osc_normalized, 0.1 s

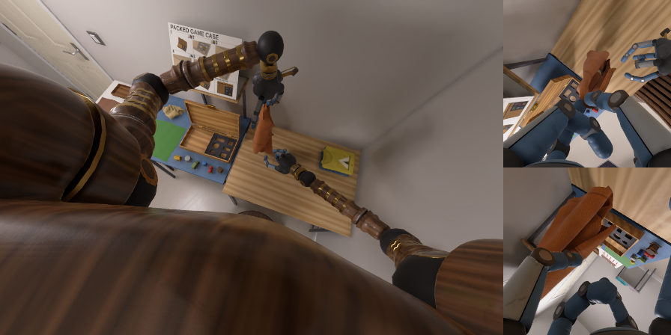R 561 41 294, 50 76 -42, -84 55 0, 46, tips 0 -24 178, 140 0 161, 0 42 179, 26 0 113. L 651 129 611, 18 0 -98, -14 -99 -3, 1, tips 0 7 177, -26 0 114, 2 -13 179, -140 0 160. Base. Head 18 69. Camera 90 17 1230, 34 11 -93, 31 -95 0

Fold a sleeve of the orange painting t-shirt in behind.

[0.023, 0.031, -0.035, 0.000, -0.004, 0.034, 0.55, 0.000, 0.000, 0.000, 0.000, 0.000, 0.000, 0.000, 0.000, 0.000, 0.000, 0.000, 0.000, 0.000, 0.000, 0.000, 0.000, 0.000, 0.000, 1.00, 0.000, 0.000, 0.000, 0.000, 0.000, 0.000, 0.000, 0.000, 0.000, 0.000, 0.000, 0.000, 0.000, 0.000, 0.000, 0.000, 0.000]
